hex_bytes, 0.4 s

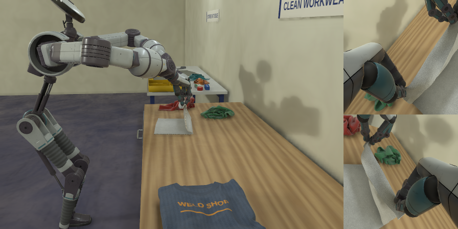R 66 426 1670, 12 99 3, 74 -11 66, 0, tips 19 47 153, 30 56 152, 6 63 154. L 74 433 1899, 13 99 -1, -88 12 46, 0, tips 19 -44 154, 25 -64 155, 5 -63 153. Base. Camera 1417, 0 29 96, 100 0 0

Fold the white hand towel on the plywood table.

91C6D68FD80A81D83FFFF80080080080080080080080080088E9479067E681782AFFF800800800800800800800800800800800800
